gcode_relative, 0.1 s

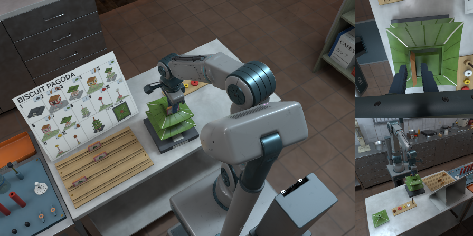R 422 45 187, 0 0 -100, 100 -9 0, 24. Base. Camera -240 425 1195, 49 -30 -82, -53 -85 -1

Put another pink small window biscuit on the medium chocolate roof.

G91 G1 X-0.5 Y5.7 Z9.8
